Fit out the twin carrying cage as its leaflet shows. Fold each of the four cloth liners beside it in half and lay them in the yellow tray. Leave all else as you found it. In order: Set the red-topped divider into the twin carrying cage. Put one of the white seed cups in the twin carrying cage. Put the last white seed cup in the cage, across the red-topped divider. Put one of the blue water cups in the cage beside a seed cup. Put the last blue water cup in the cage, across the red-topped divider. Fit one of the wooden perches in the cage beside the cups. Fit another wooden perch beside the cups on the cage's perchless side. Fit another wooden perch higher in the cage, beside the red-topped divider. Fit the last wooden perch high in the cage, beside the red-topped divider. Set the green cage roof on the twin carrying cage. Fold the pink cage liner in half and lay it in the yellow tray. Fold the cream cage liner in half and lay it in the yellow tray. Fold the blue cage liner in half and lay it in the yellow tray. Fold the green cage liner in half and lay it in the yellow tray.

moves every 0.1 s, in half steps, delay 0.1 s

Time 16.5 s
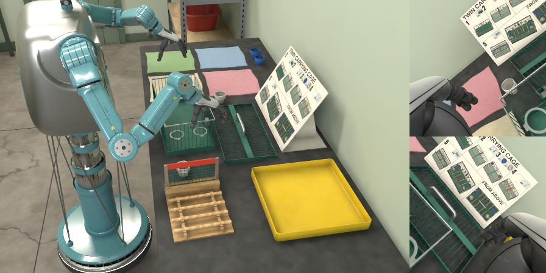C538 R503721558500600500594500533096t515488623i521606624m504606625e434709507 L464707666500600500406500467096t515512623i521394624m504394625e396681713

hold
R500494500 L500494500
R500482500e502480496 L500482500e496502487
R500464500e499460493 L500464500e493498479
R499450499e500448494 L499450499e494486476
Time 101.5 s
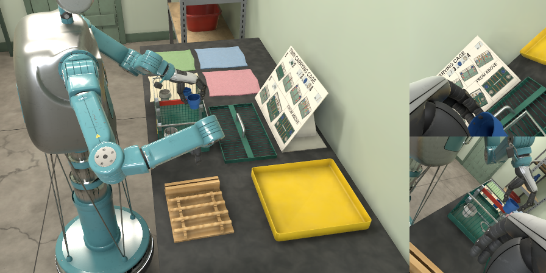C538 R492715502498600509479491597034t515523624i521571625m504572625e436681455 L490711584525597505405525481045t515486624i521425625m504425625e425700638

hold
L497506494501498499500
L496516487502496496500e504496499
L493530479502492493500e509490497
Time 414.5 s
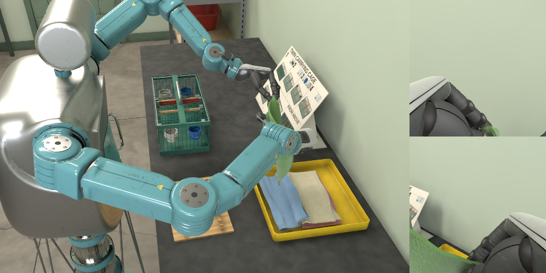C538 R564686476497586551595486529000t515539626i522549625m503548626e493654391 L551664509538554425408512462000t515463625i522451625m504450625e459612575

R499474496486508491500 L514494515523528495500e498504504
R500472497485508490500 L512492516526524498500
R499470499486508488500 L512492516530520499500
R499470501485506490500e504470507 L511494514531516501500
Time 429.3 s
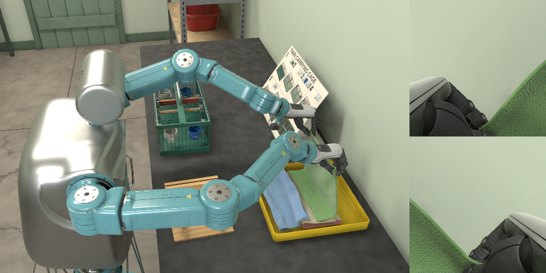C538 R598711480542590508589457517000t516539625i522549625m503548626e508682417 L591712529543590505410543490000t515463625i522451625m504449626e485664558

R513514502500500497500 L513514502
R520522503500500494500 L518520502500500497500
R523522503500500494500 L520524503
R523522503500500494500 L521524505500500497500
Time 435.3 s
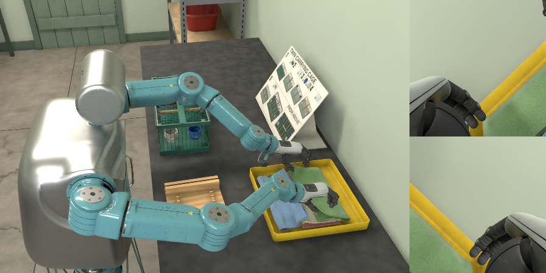C538 R595750479543590508588456517032t515523624i521571625m504570625e505702418 L585750529541591505409541489032t515477624i521430625m504429625e487686559

R490490498500500503500 L490490498
R486482497 L486484500500500503500
R483478497498500504500 L483480500501500504500
R480474497497500508500 L483474500500500506500
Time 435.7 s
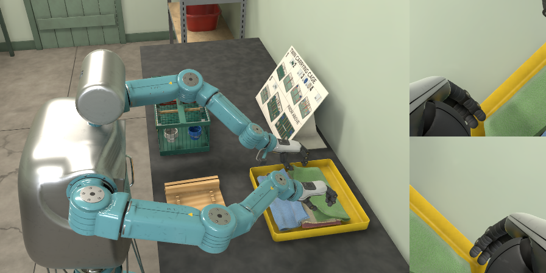C538 R593747479542590508589457517032t515523624i521571625m504570625e505701415 L583747528539592505409540489032t515477624i521430625m504429625e486684561

R480468494498500513500e506466480 L482468498498500510500
R480462494498500516500 L483462500498500513500
R480460494498500516500 L482460501498500513500
R482456495497500517500 L482458501498500513500
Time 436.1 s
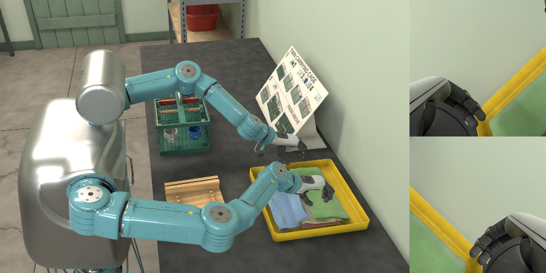C538 R588739478532594506593467517032t515523624i521571625m504570625e507693411 L578739528532595504406532489032t515477624i521430625m504429625e485676564

R482454495497500517500 L484456501500500514500
R483450494497500514500 L489450503500500514500
R482448492497500514500 L489446503498500516500
R482446492497500514500 L489444503497500514500
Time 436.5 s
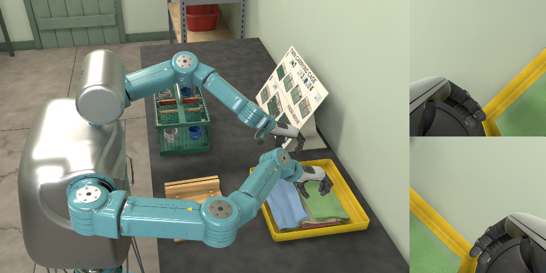C538 R584729476522597504596478518032t515523624i521571625m504570625e507687410 L575729528522597503403522488032t515477624i521430625m504429625e483667565

R483448494497500514500 L487448501498500513500
R487458495498500513500e501468504 L490460501500500511500
R492472497e500476500 L494472500500500508500
R496486498500500503500 L497486500
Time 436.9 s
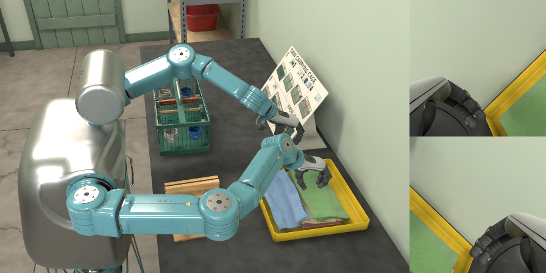C538 R581720475514599503597486518032t515523624i521571625m504570625e507681409 L573720529515599502402515488032t515477624i521430625m504429625e482662565

hold
L500500500
hold
hold
R496508501t500505500i500495500m500496500 L496508498t500496500i500504500m500505500
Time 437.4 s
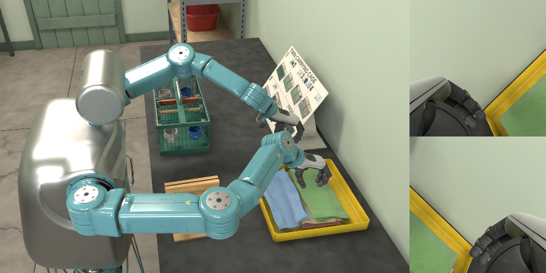C538 R580720475514599503597486518032t515523624i521571625m504570625e507680409 L572720528514599502402514488032t515477624i521430625m504429625e481662565

R490520501500500497500 L490520496500500497500
R480536499502500493500i500495500m500496500 L485536493502500493500t500496500i500504500m500505500e496500507
R475546499502500490500t500504500i500495500m500496500 L478546488502500490500t500496500i500505500m500505500e496504510
R472550499502500490500t500504500i500495500m500496500 L473550487500500489500t500496500m500505500
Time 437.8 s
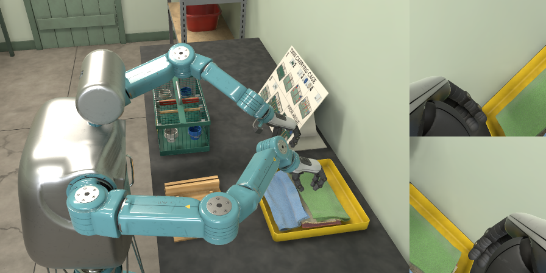C538 R577726475518598503597482518022t515528624i521564625m504565625e507684406 L570726527519598502402519488022t515472624i521435625m504435625e481663566

R470550501502500490500t500504500i500495500m500496500 L473552487500500489500t500496500i500505500m500505500
R470552501502500490500t500504500i500495500m500496500 L475552488502500490500t500496500i500505500m500505500
R470552501502500490500t500504500i500495500m500496500 L473550487502500490500t500496500i500505500m500505500
R475548499502500490500t500504500i500495500m500495500 L478548488500500492500t500496500i500505500m500505500
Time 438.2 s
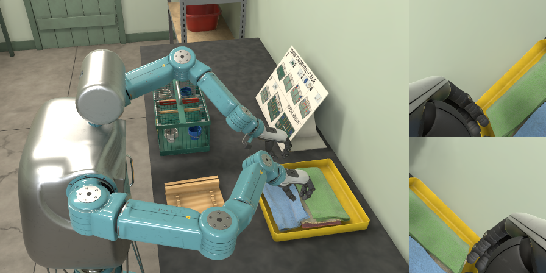C538 R571737475525597505595475518011t515533624i521558626m504560625e506691401 L564737524526596503404526489011t515467624i521441625m504442625e481668569

R479542501502500490500t500504500i500495500m500495500e496522490 L483544491500500492500t500496500i500505500m500505500
R487536501t500504500i500494500m500495500 L489536494500500494500t500496500i500505500m500505500
R494532500500500497500t500504500i500495500m500495500 L493532498502500496500t500496500i500506500m500505500
R497530500500500497500t500504500m500495500 L496528501500500497500t500496500
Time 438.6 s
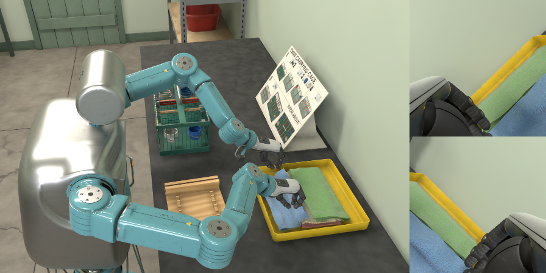C538 R568744475530595505594470517002t515537624i521553626m504555625e505694400 L562744523530595503405530489002t515463624i521446626m504447626e482673569

R497528500t500504500m500496500 L497528500500500497500t500496500
R497528500500500497500t500501500i500498499m500499500 L497528500500500497500t500496500
R499528499502500496500t501510497i499493497m500497499 L497528500500500497500t500496499i500504499m500501499
R497528500t502521491i498486493m500494496 L497528500500500497500t501486494i499511495m500505497
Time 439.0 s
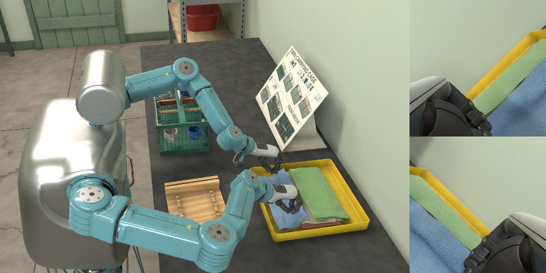C538 R568750475532595505593468517000t515540625i521551626m504551625e505698400 L561750523532595504406533489000t515460625i521448626m504450625e482677569

R499526499t503524489i498484493m500492496 L500526500t501484494i499512495
R500522500500500497500t502515494i499489495m500497498 L503524500501500499500t501491497i499507497m500502499
R506520500t502505498i501495498m501500500 L506518500t501498499i499502499m500499500
R508514500t501499499i501498499m501502501 L506514500t501499499
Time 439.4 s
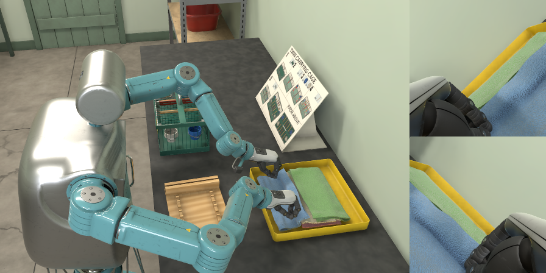C538 R568755475534594506592466517000t514543623i520551625m504549624e504703401 L562756523534594504407534489000t515458624i522450625m504451624e483682568

R507510502m500501501 L507510502i500502499
Ri500498499 Lt500498499
R501502501i500499500
Ri500499500
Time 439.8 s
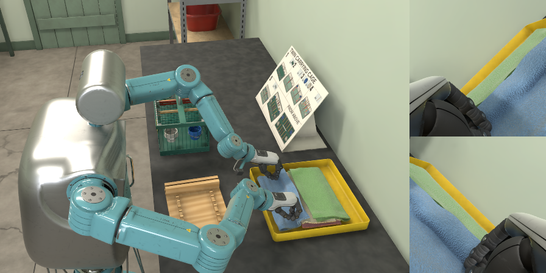C538 R569757475534594506592466517000t514541623i522551626m504550625e504703401 L563757523534594504407534489000t515459623i522449625m504451624e483683568

R500500500
Ri500498499
R501500499t501502500 L503500500
R506500500 L506500500
R510500502 L506500500
R510498502t501503500 L507500502
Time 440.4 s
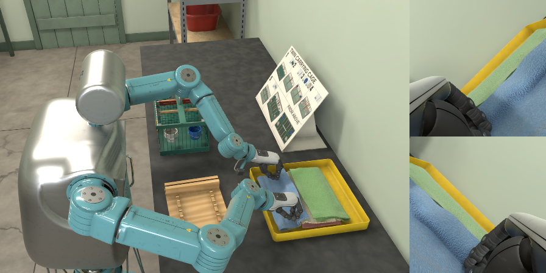C538 R570757476533594506592466517000t515541623i522551625m504550625e504704402 L563757523534594504407534489000t515459623i522449625m504451624e483683567

R510498502t501508498i499492498m500498499 L508500500
R510498502t503520491i498484493m501494496e503492506 L508500500i499503499
R510500502t505531484i496476488m501490494 L510500502
R511500500t506531483i498476487 L508500503t501497500i499504499m500502501
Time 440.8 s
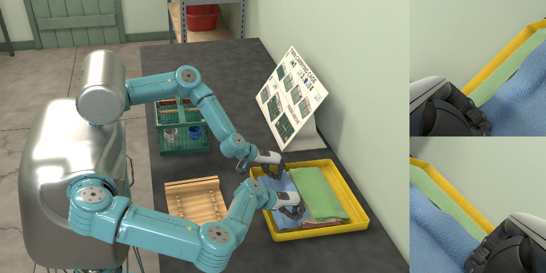C538 R572756476534594506592466517000t513543623i519550625m504549624e504702403 L565757523534594504407534489000t515459623i522449625m504451624e484684566

R510500502t507530484 L507500502t502485495i498513495m500506498
R510500502 L508498500t504474488i497520491m501510496
R507500502 Lt505468483i497524488m501511494
hold
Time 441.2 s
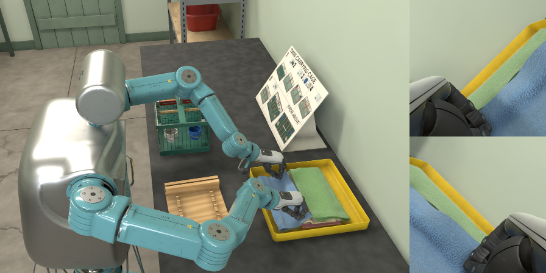C538 R574757476534594506592466517000t513546622i521548625m503549624e504702404 L567757524534594504407534489000t514457623i521451625m504453624e484684566

hold
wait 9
R499494499 L500496500
R496488498500500503500 L497490500
R494484500 L497484500499500501500
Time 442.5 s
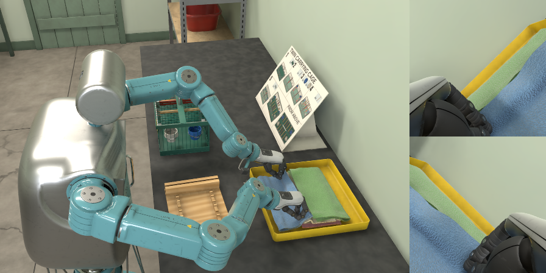C538 R574756476533594506593466517000t513546622i521548625m503549624e504702404 L567756524534594504407534489000t514456623i522452625m506453624e484683566

R493482501 L497480500
R493476498500500503500 L497472500500500503500
R493468498500500506500 L496464498500500506500e499462499
R496458498498500507500 L496456498500500508500t503482492i498512494m499503497e497458500
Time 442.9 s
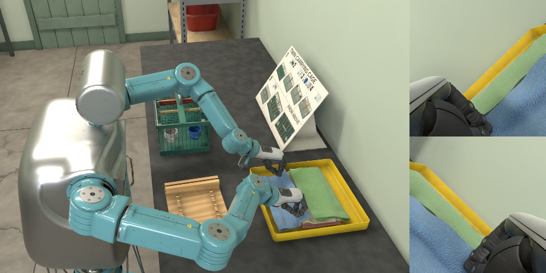C538 R572751476531595506593468517000t513546622i521548625m503549624e505699402 L566751523532595504406532489000t514456623i522452625m506453624e484678567

R497452500497500508500 L497452500498500510500t502487494i499508496m498501498e496460501
R499450501498500510500t506525487i498482490m502492496 L499452501498500510500t501492496i500505497m498500499e494458500
R499448501498500510500t504518491i499487493m501495497 L500450500498500510500t500497498i500503499m499499501e494458497
R499450499498500510500t503510495i500493497m500498499 L499450499498500510500t500503500i499500500m500497501
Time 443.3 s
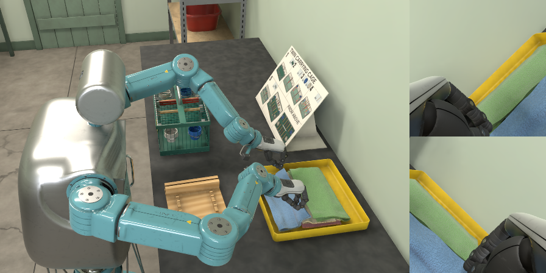C538 R571741476525597505595474518000t513545622i521548625m504549624e506692402 L565741523526597503404526489000t514455622i523450625m503452624e482669567

R499450499498500510500t502502498i502497499m499500500 L497450500498500510500i499500500m500498501
R497448500498500510500t502497500i504500500m500502501e504462504 L497448500500500511500
R497444500497500511500e504458507 L497446500500500511500
R497444500498500513500e503462509 L497446500500500511500t500499500
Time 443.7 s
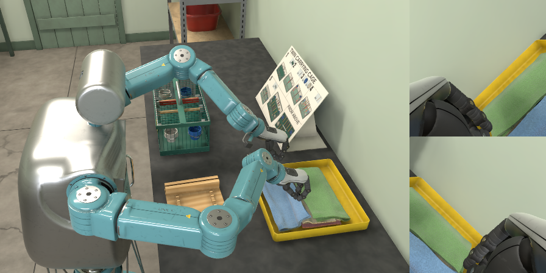C538 R571731476519598503597481518000t513543622i523550625m503551625e507685403 L564731523518598502402519488000t514459623i522449625m503449625e481662567

R497446500498500513500 L497448500500500511500m500501500
R499456501498500510500t501505498i499496499m500498499 L499458499498500510500i500501500
R499472501t503518493i498488495m501493497 L499472499498500507500t501499500
R500486500500500503500t503521490i497485493m501492496 L500486500i499502499m501501499
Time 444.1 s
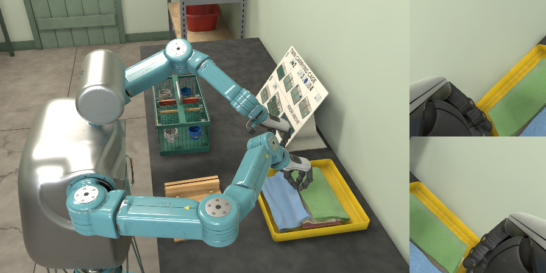C538 R570721476511599502598489518000t513543622i523550625m503551625e507679405 L563721523511599501401511488000t514458623i523449626m503450626e479657566

Rt502512495i498492496m501495497 L500494500
Rt501502499i500498499m500498499 Lt501498500
R500500500t502495501i503502501m500501500
Rt501495501
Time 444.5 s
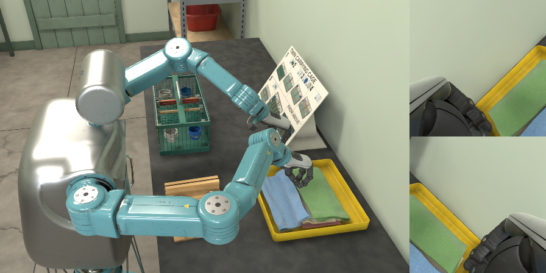C538 R570720476510599502598490518000t513546621i523549625m503551625e507679405 L563720523510599501401510488000t514458623i522450625m504450625e479657566

hold
R500498500t500497501 Lt501499500i500501500
R499492499t500485504i502511503m499513504 L496494501t500512503i501488503m499487503
R494484494t499462504i502535503m500532505 L491484503t500534503i501465503m499463504
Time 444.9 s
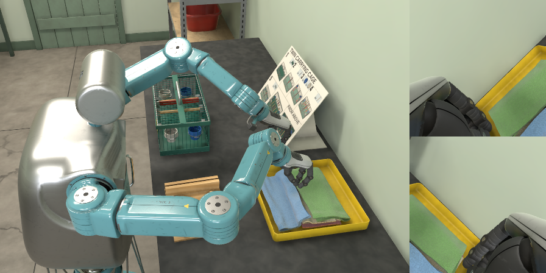C538 R570720476510599502598490518000t513542622i523551626m503552625e507679405 L563720523510599501401511488000t514458623i522449626m504450625e479657566

R489474491t501451501i501551499m501550501 L487472504t501551499i500454500m500451501
R486464491t502461498i499537497m501538498 L483464505t501543496i499458495
R485460490t502477496i497526494m501521496 L481460507t501525496i498476495m501481497
R483460488m500509496 L481460507m501490497
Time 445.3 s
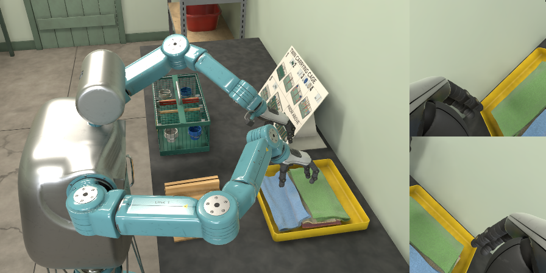C538 R568713474510599502598490518091t514493624i524597627m503600628e506676402 L560714524511599501401511488092t515508624i522400626m504401628e476653569

R483458488m500505498 L481458507m500494498
R483458491t500499500i499505498e495472489 L480458505
R483460488 L479460507
R483460488t501501501m501500500 L480460508
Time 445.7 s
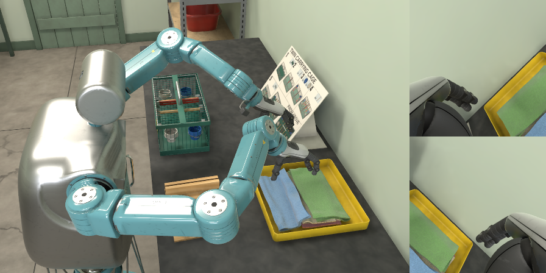C538 R564706472510599502598490518096t514487623i522602626m504606625e505672400 L557706525511599501401511488096t515513623i521394624m504394625e473650571

R485458490 L480460505e481476507
R485458490 L480458505e480474505
R483458488i500504499 L480460505
R483460488 L481460507
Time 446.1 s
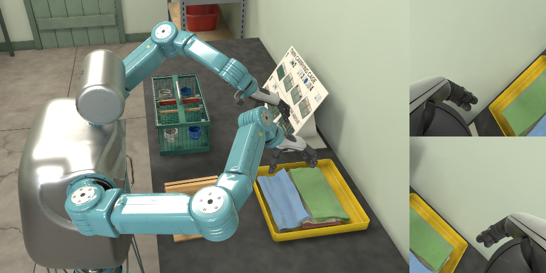C538 R561697470510599502598490518096t515488623i521602625m504606625e504668398 L553697526511599501401511488096t515513623i521394624m504394625e469645573

R485460490 L481460507
R485462490 L481460507
R486468491 L484468504
R492478494 L490478501
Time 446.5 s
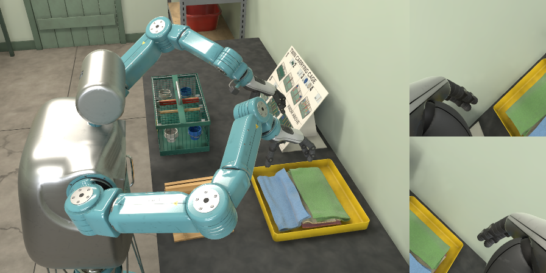C538 R557688467510599502598490518096t516488623i522606624m504606625e502663396 L548688528511599501401511488096t515513623i521394624m504394625e464642575

R497490497 L496490501
hold
R500500500
L500500500
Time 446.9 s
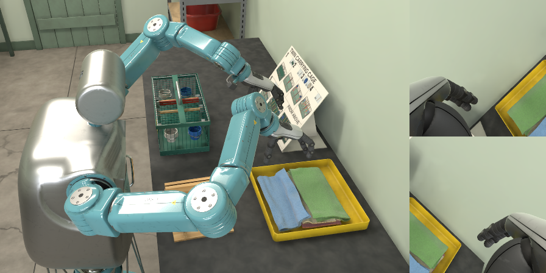C538 R557686466510599502598490518096t516488623i522606624m504606625e502663395 L547686528510599501401510488096t515513623i521394624m504394625e464641575

hold
hold
hold
hold
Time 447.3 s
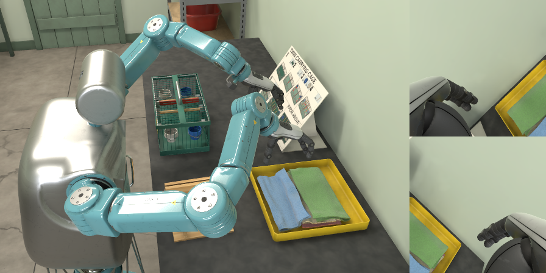C538 R557686466510599502598490518096t516488623i522606624m504606625e502663395 L547686528510599501401510488096t515513623i521394624m504394625e464641575

hold
hold
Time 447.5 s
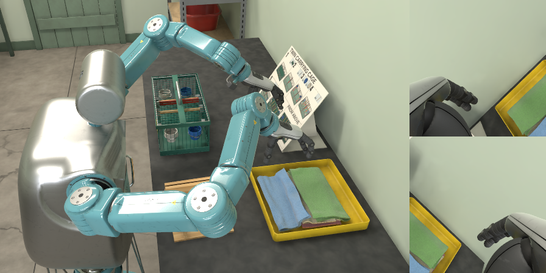C538 R557686466510599502598490518096t516488623i522606624m504606625e502663395 L547686528510599501401510488096t515513623i521394624m504394625e464641575

hold
hold
hold
hold
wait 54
done
